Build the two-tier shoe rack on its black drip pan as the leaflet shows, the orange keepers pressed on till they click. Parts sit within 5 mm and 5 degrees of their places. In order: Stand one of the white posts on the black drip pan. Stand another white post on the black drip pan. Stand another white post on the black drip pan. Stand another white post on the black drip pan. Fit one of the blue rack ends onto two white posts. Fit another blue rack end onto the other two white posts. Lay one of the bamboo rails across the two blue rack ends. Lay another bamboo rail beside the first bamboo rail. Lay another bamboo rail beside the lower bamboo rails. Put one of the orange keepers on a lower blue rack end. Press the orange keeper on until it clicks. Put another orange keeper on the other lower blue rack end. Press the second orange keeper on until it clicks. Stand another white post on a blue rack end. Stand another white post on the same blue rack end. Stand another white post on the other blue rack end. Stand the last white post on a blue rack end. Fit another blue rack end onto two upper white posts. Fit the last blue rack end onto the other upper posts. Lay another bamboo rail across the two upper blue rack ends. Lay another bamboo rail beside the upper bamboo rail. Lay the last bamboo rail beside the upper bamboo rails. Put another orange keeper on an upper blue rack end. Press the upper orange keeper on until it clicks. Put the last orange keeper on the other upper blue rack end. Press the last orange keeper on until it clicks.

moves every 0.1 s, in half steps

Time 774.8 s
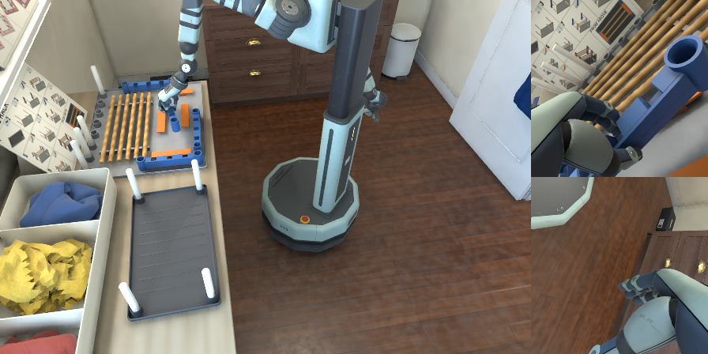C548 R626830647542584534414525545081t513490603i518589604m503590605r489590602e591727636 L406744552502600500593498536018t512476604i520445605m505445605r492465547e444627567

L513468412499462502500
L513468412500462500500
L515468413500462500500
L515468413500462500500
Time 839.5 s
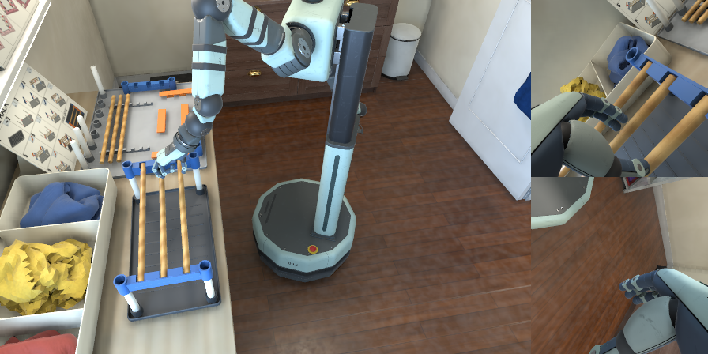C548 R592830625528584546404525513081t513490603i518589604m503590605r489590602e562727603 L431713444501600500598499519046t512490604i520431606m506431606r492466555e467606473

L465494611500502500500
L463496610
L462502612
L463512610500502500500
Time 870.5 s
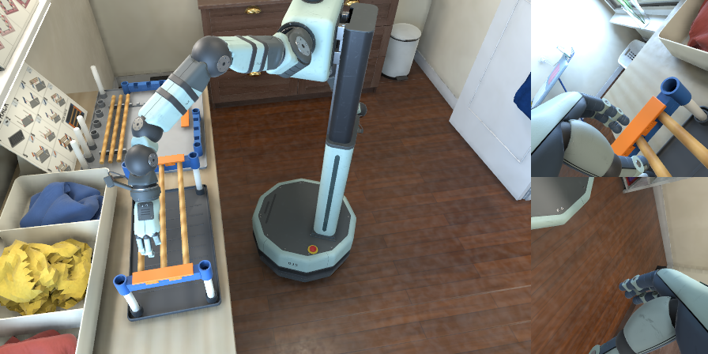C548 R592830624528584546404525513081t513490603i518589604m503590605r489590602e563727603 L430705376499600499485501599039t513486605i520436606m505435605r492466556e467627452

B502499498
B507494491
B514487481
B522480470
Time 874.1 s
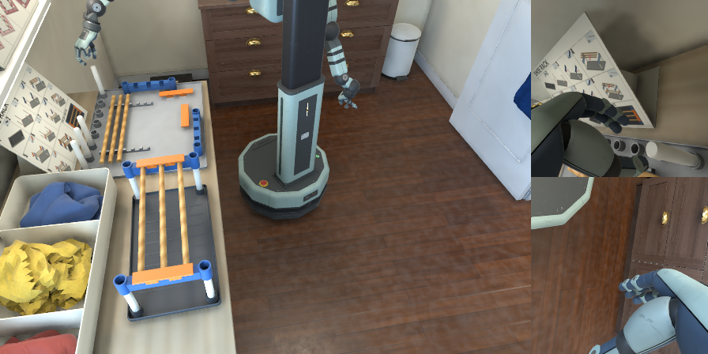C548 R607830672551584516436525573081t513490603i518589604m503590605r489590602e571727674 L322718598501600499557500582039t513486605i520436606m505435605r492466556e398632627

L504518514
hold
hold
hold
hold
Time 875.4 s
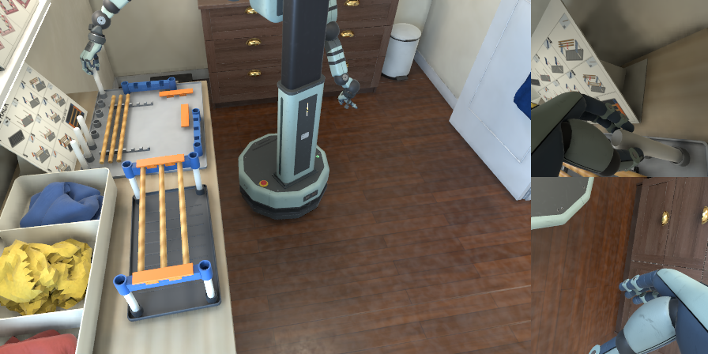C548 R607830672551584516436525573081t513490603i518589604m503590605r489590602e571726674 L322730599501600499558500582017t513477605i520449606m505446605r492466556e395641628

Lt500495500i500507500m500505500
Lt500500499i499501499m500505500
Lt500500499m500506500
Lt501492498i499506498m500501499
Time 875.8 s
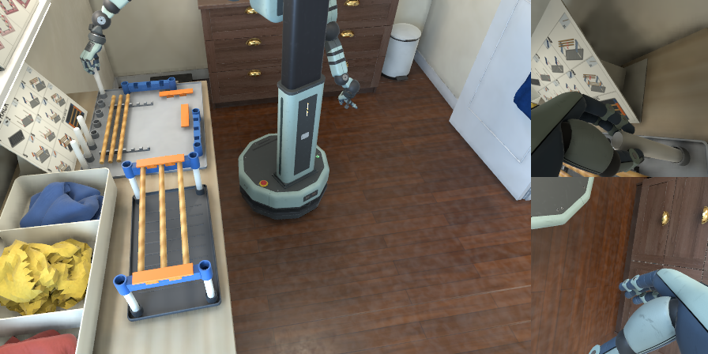C548 R607830672551584516436525573081t513490603i518589604m503590605r489590602e571726674 L322730599501600499558500582015t512478605i520450606m505451606r492466556e395641628

Lt501486497i499508498m500501498r500500498
Lt501486497m500502498
L503494500r500500497
L503476500i499508498m500504498
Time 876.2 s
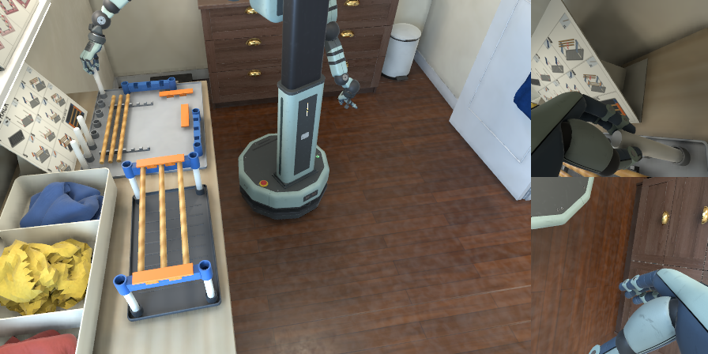C548 R607830672551584516436525573081t513490603i518589604m503590605r489590602e571726674 L322729599501600499558500582013t512476605i521451606m506449605r492466553e395641628

L503454500r500500498
L503436500m499505498r500500498
L507426495t502488497r500500498
L517426480r500500498
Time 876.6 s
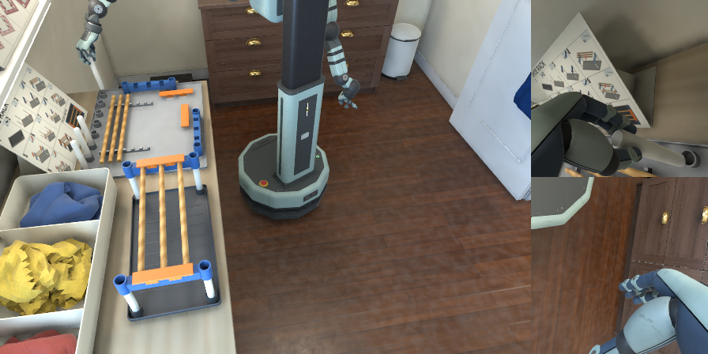C548 R607830672551584516436525573081t513490603i518589604m503590605r489590602e571726674 L322718598501600499558500581013t511476605i521452606m505449605r492466551e397633627

L529432465500498500500t503488497r500500498
L543438445
L552440431500496500500i497508497r500499498
L557442425500496500500
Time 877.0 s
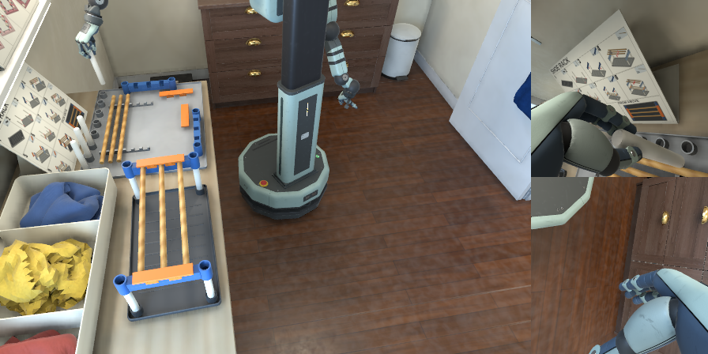C548 R607830672551584516436525573081t513490603i518589604m503590605r489590602e571726674 L331704586501600500556500583013t512476605i521452606m505449605r492465548e404620620

L558444426499496502500t503486496e541442479
L558444426499496502500t503485496i498509497m500505498r500499499e537446502
L557442428500496500500e535452514
L557442428500496500500e530460514
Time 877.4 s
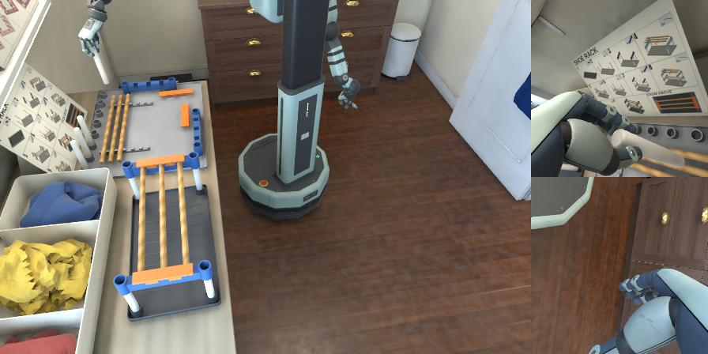C548 R607830672551584516436525573081t513490603i518589604m503590605r489590602e570727674 L343693571500600500554500584012t512475605i521452606m505449605r492464547e412608618

L558446426500496500500e524470515
L555448431e517478517
L549452437498498499500e510488516
L541460451500496500500e504494511
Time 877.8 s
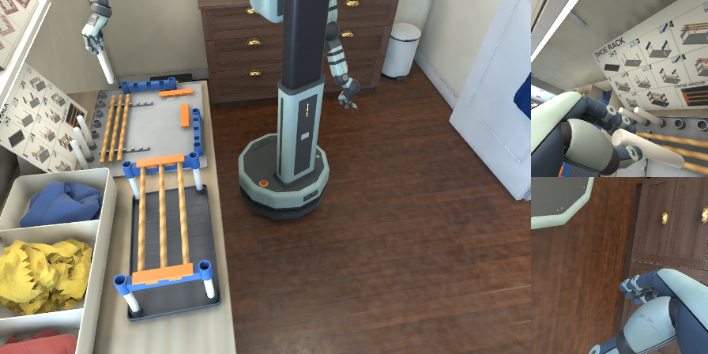C548 R607830672551584517436525573081t513490603i518589604m503590605r489590602e571726674 L354682557500600499552500585012t512475605i521452606m505449605r492464547e416603621

L528472466e501498506
L514486483e499500502
L505494494e499502502
hold
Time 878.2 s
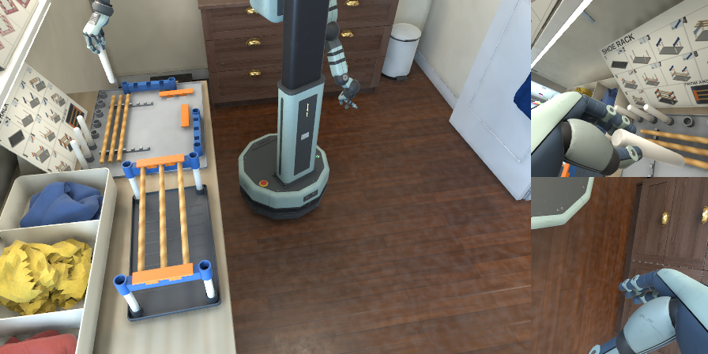C548 R607830672551584516436525573081t513490603i518589604m503590605r489590602e571726674 L356680554500600500551500586012t512475605i521452606m505449605r492464547e416602622

hold
hold
L503498503
B498502502
B494507509
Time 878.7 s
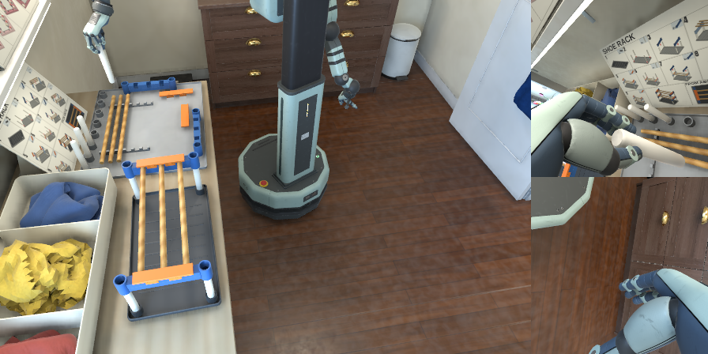C548 R606830672551584517436525572081t513490603i518589604m503590605r489590602e570727674 L357680553500600500551500586012t512475605i521452606m505449605r492464547e416602622

B488514519
B481522530
B473530539
B467536548
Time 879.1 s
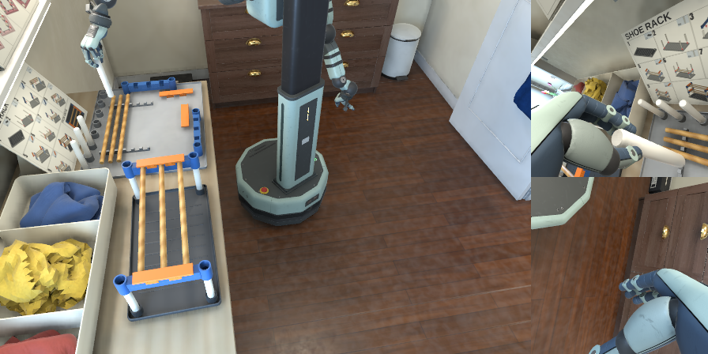C548 R600830667549584521429525566081t513490603i518589604m503590605r489590602e565726667 L362679526500600499543501590012t512475605i521452606m505449605r492464547e416603603

B462541555
B458545561
Li497510496 B454548566
B451550570
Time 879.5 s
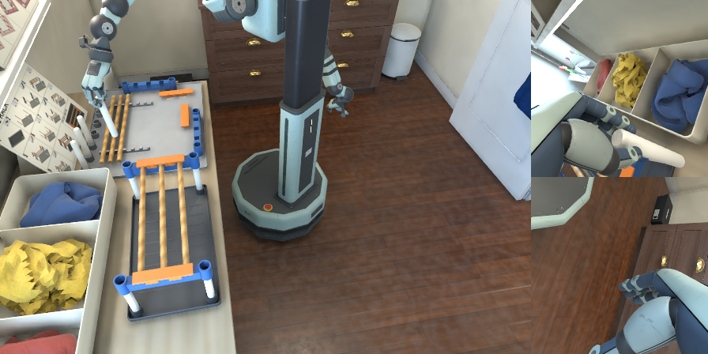C548 R590830655545584530419525552081t513490603i518589604m503590605r489590602e556727649 L381680473500600500526500597012t512475605i521452606m505449605r492464547e419603561

B450551572
B449552573
B451551571
B453549567
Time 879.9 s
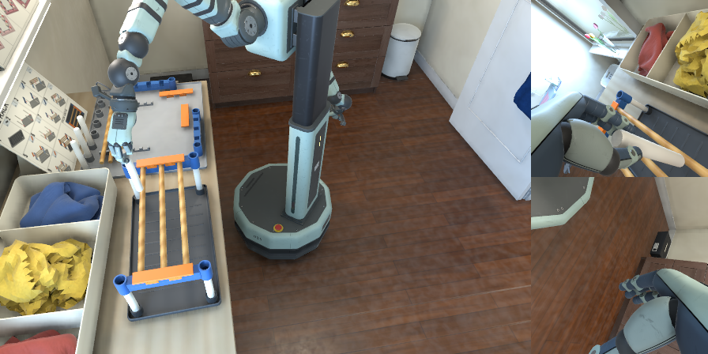C548 R581830639538584539410525535081t513490603i518589604m503590605r489590602e549727627 L414680418500600500506500600012t512475605i520452606m505449605r492464547e434602513

B457546563
B461542557
B466536550
B471531542
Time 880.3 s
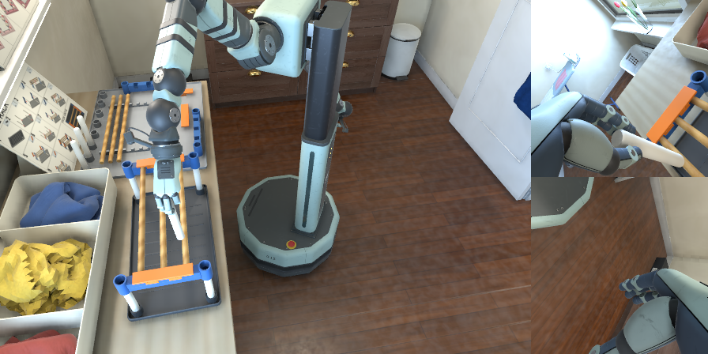C548 R577830626531584544405525520081t513490603i518589604m503590605r489590602e547727608 L447680381500600500490500599012t512475605i520452606m505449605r492464547e452602476

B478524533
B485517523
B492509512
hold
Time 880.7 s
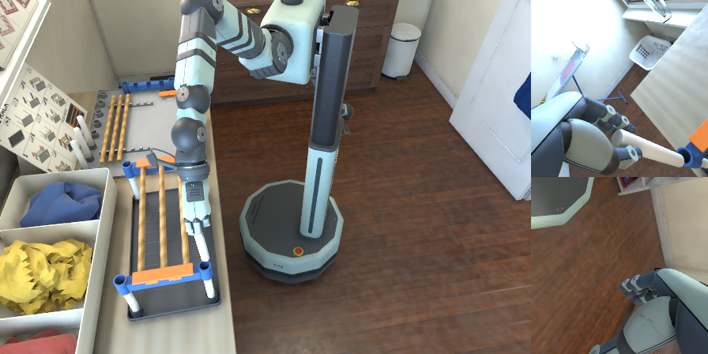C548 R576830621528584546404525514081t513490603i518589604m503590605r489590602e547727600 L461680369500600500484500599012t512475605i520452606m505449605r492464547e462602462

hold
hold
hold
hold
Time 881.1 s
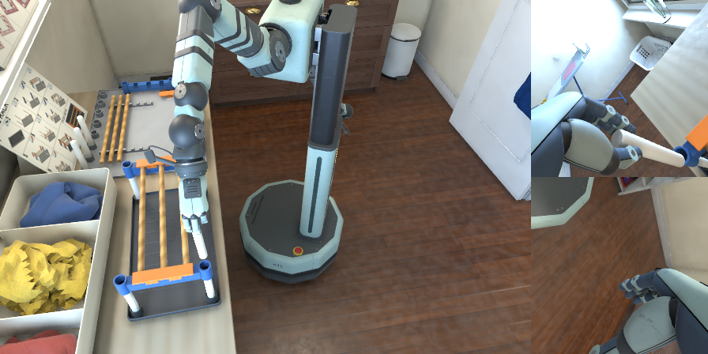C548 R576830622529584546404525514081t513490603i518589604m503590605r489590602e547727600 L460680371500600500484500599012t512475605i520452606m505449605r492464547e462602461

L506510489497498503500e494510492
R500500503 L507516488496498505500e489516488
L506514492496498505500e490514490
L503510497
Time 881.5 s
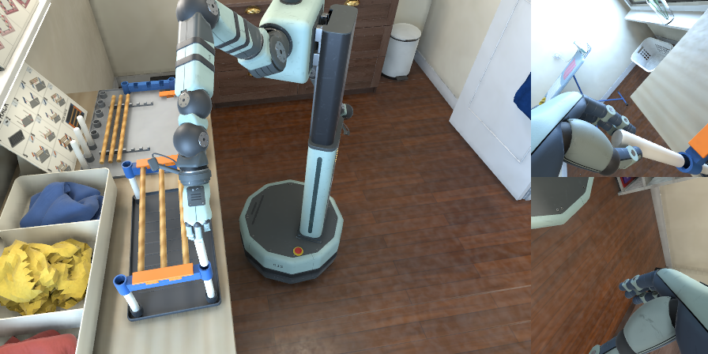C548 R576830622529584546404525514081t513490603i518589604m503590605r489590602e547726600 L461682368498600498483502599012t512475605i520452606m505449605r492464547e461605459

L502520501
L502532501
L502536501
L500534503
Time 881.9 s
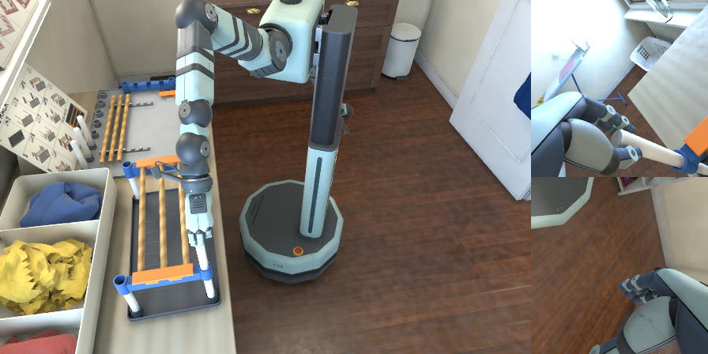C548 R576830622529584546404525514081t513490603i518589604m503590605r489590602e547726600 L461689368497600498483502598012t512475605i520452606m505449605r492464547e460607457

L500520503
hold
L502500504
hold
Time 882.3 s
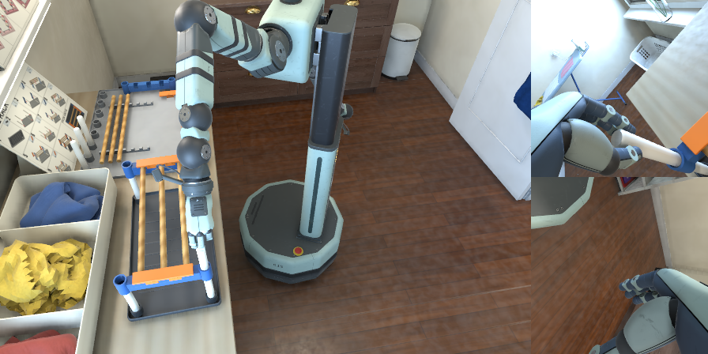C548 R576830622529584546404525514081t513490603i518589604m503590605r489590602e547726600 L461691368497600498483502598012t512475605i520452606m505449605r492464547e459608456

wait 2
L502498501t501493498i499505498m500503499
Lt501500500i500500501m500501500
L502496501t500501500i500499500m500499500
L500492500
L500480500t500500499i500499499m500499500
L502468501t500501500m500498500
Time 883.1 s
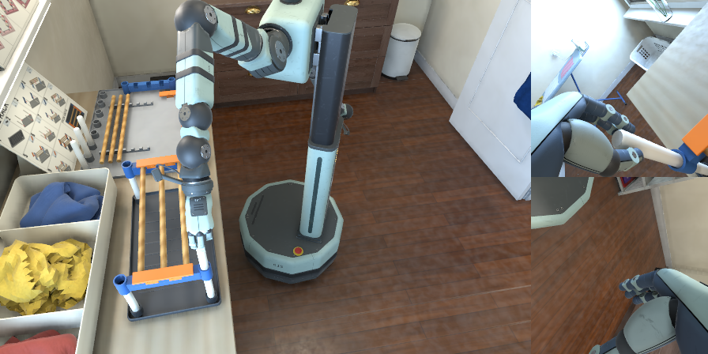C548 R576830622529584546404525514081t513490603i518589604m503590605r489590602e547726600 L461690368497600498483502599016t512478605i520450606m505448605r492464547e460608457

L498456506500502500500t500504500i499495500m500494500
L490454512500504500500t500507500i499489499m500492500r500501504
L473464530500510500500t500508500i499487499m500490500r500502505
L456476547500516500500t501506500m500492500r500501506
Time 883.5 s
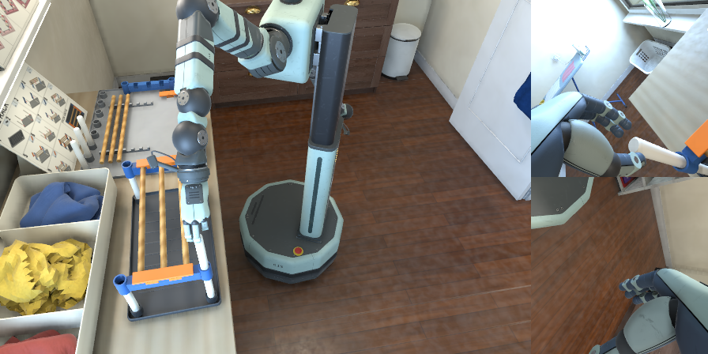C548 R576830622529584546404525514081t513490603i518589604m503590605r489590602e547726600 L459681370497600498486502599031t512484605i520440605m505440605r492466550e460604461

L438490565500524500500t501503500i500495500m500496500r500501505
L426502577500528500500
L421510580500530500500
L422516581500530500500
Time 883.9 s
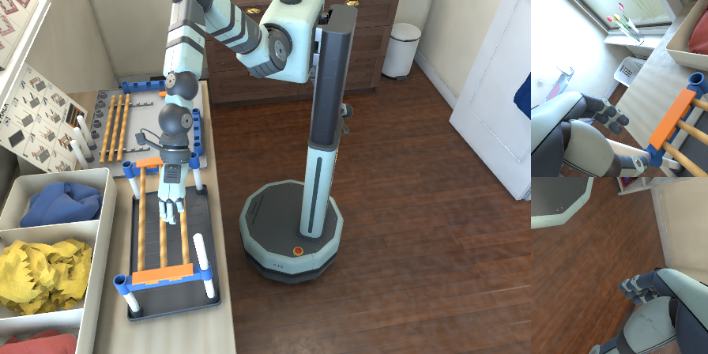C548 R576830622529584546404525514081t513490603i518589604m503590605r489590602e547726600 L446681382497600498502502600039t513486605i519435605m505436605r492467555e456600472

L422518581500530500500
L424518580502528501500
L424516580502528501500e476504548
L422518581500530500500
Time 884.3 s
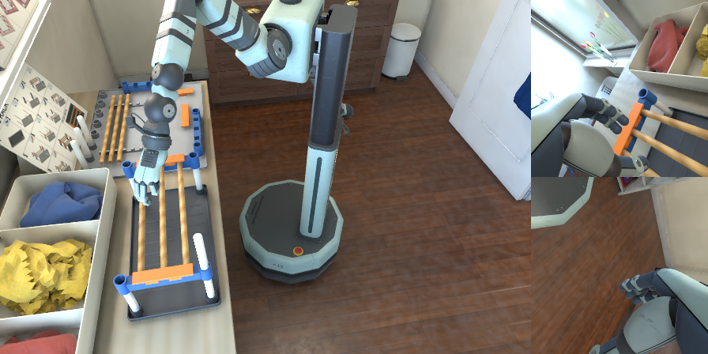C548 R576830622529584546404525514081t513490603i518589604m503590605r489590602e547726600 L430685398497600499523501597039t513486605i520435605m505436605r492467555e452599482

L424518580500530500500
L424518580500528500500
L424520580500528500500
L424520580500528500500
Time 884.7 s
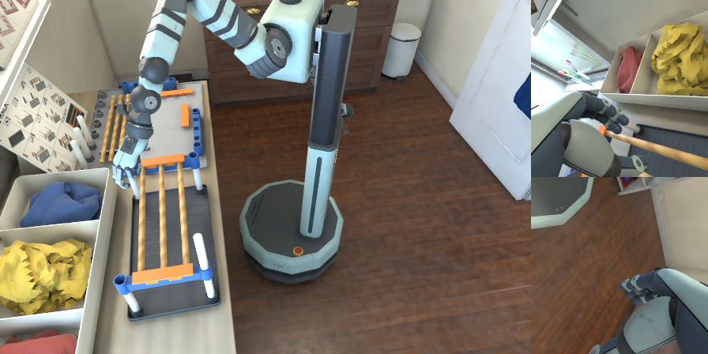C548 R576830622529584546404525514081t513490603i518589604m503590605r489590602e547726600 L414689415497600500542501591039t513486605i520435605m505436605r492467555e447601492

L423520577500530500500
L422522578500530500500
L425524578500530500500
L425526578500528500500
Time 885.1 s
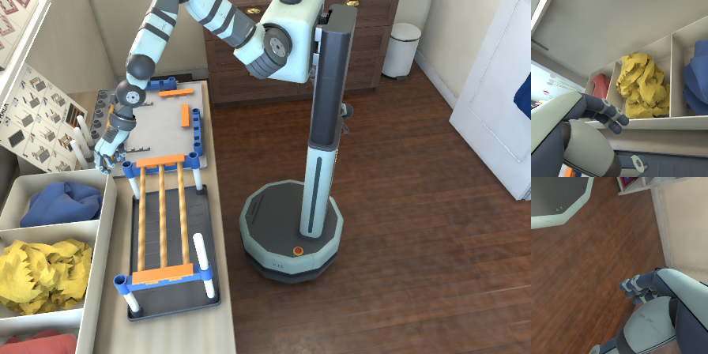C548 R576830622529584546404525514081t513490603i518589604m503590605r489590602e547726600 L395695433498600501563501578039t513486605i520435605m505436605r492467555e443605499

L426526577500528500500
L426526577500528500500
L426528577500530500500e475534526
L426530577500530500500
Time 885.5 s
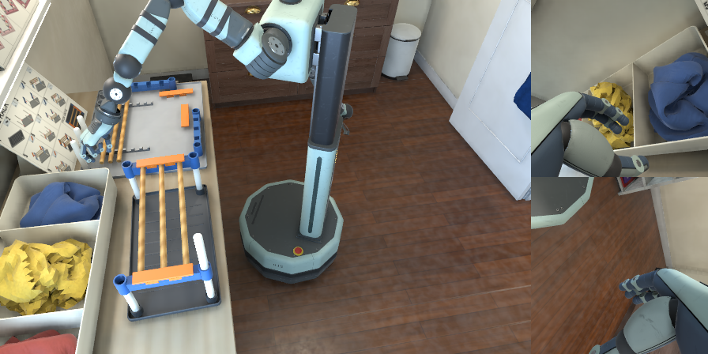C548 R576830622529584546404525514081t513490603i518589604m503590605r489590602e547727600 L381700447498600501575501566039t513486605i520435605m505436605r492467555e438611504

L426532577500530500500
L427530575500528500500
L426530574500528500500
L425530575499528502500
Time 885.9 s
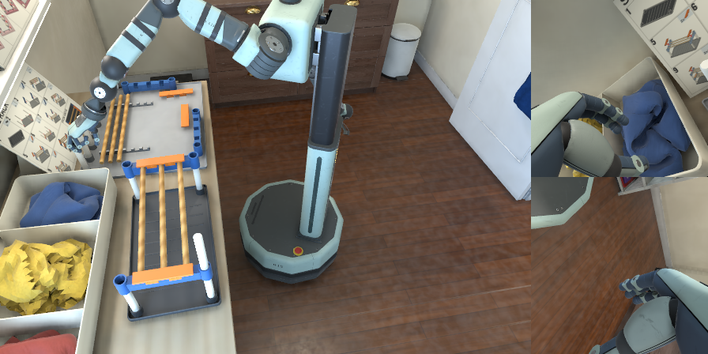C548 R576830622529584546404525514081t513490603i518589604m503590605r489590602e547727600 L363708464499600501589500546039t513486605i520435605m505436605r492467555e433619507

L426532577499528502500
L427532575500530500500
L431530570500528500500
L436526564500524500500
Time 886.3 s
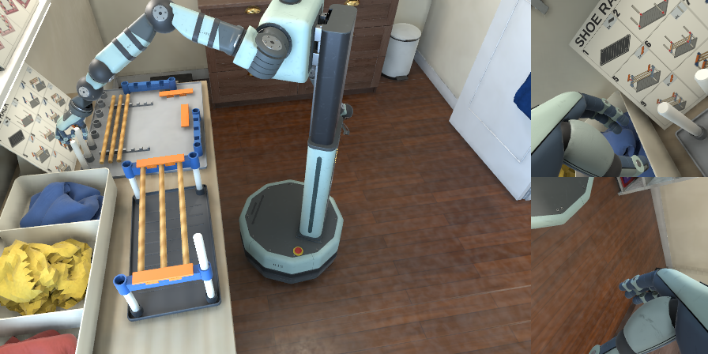C548 R576830622529584546404525514081t513490603i518589604m503590605r489590602e547727600 L348715479500600500596500527039t513486605i520435605m505436605r492467555e428630507

L451520550499520502500
L466512534499514502500
L485506518
hold
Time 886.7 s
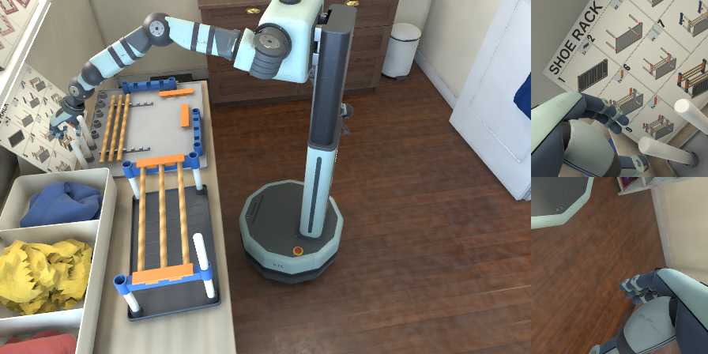C548 R576830622529584546404525514081t513490603i518589604m503590605r489590602e547727600 L339719487500600500599500517039t513486605i520435605m505436605r492467555e426638506

hold
hold
hold
L498510499501500498500t500496500i500502500m500502500
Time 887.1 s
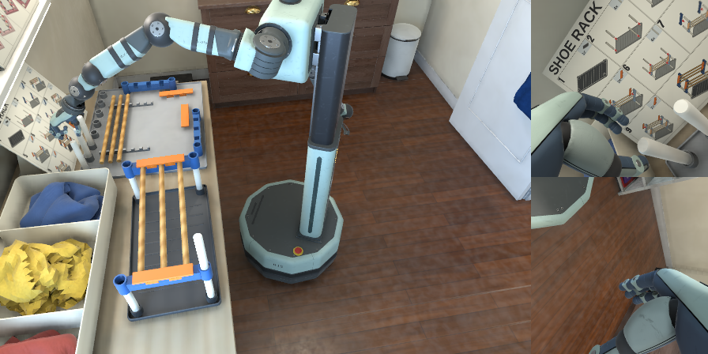C548 R576830622529584546404525514081t513490603i518589604m503590605r489590602e547727600 L339719487500600500599500517038t513486605i520435605m505436605r492467555e426638506

L498524499500500497500t500493500i500505500m500505500
L500538497m500505500
L501544498t500494500i500505500m500505500
L503540500t500495500i500505500m500505500
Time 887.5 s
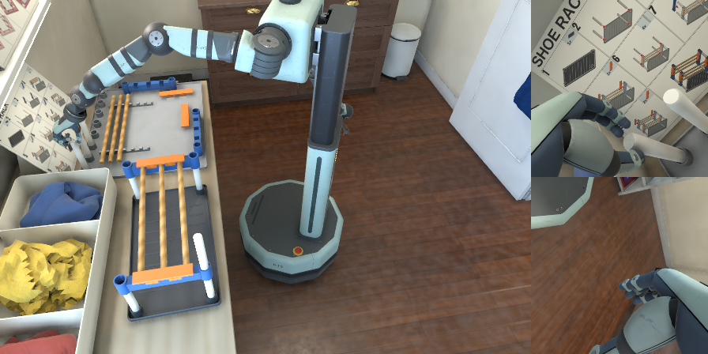C548 R576830622529584546404525514081t513490603i518589604m503590605r489590602e547727600 L339727487501600500599499517025t513479605i520441605m505442605r492467555e424644504

L503528503t500495500i500505500m500505500
L504514501t500496500i500505500m500505500
L503504500t500495500i500505500m500505500
Lt500495500i500505500m500505500
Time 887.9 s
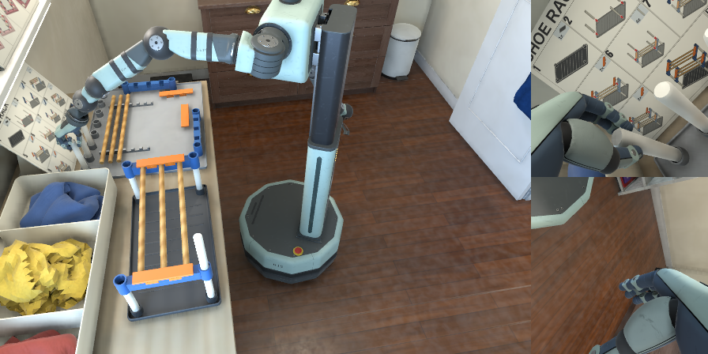C548 R576830622529584546404525514081t513490603i518589604m503590605r489590602e547727600 L339730487501600500599499517015t513475605i520447606m505447606r492467555e424647504

Lt499500500m501500500
Lt500494498i500502499m500502499
Lt501489496i500503498m500504497r500499498
Lt501487496i499504498m500505497r500500497
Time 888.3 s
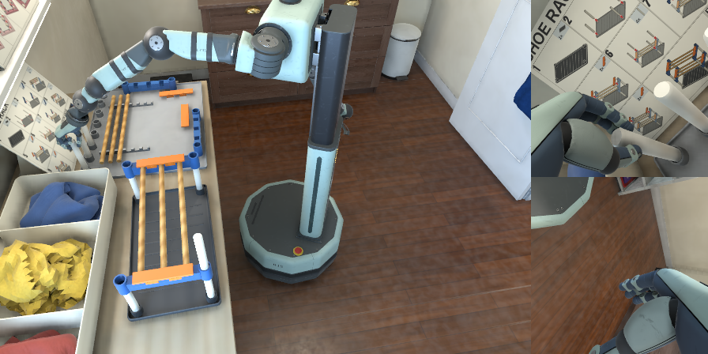C548 R576830622529584546404525514081t513490603i518589604m503590605r489590602e547727600 L339730487501600500599499517014t513474605i520448605m505447605r492466555e424647504

Lt501491497i499504499m500505498
L502494501r500500498
L502474501r500500498
L502450501r500500498
